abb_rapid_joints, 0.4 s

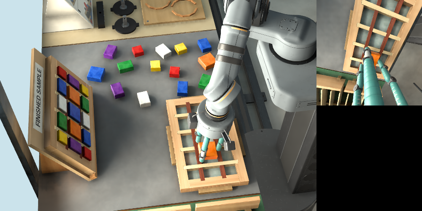R joints 31 -97 38 93 -23 61 83, 379 267 68, 6 -7 -100, -50 -86 3, 59. Torso joints 763. Base. Camera 590 1051 1351, -5 -60 -80, -99 12 -2
MoveAbsJ [31.1,-96.8,37.7,92.6,-22.7,60.8,83.4], vmax, fine, tool0;
g_MoveTo 59.1;
Set_torso [762.5];
Set_base [0.0,0.0,0.0];

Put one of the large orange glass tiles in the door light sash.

MoveAbsJ [32.1,-98.1,38.5,93.5,-21.6,58.3,84.0], vmax, fine, tool0;
g_MoveTo 53.2;
Set_base [0.0,0.2,0.0];
